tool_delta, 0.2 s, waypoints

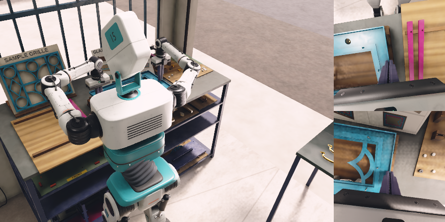R -1 1015 1663, 0 100 0, 77 0 64, 3. L -352 1014 1370, 0 100 0, -77 0 -64, 3. Base. Camera 1123, 3 61 79, 100 -4 0

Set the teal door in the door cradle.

R499499501500500500498 L501501501500500500497
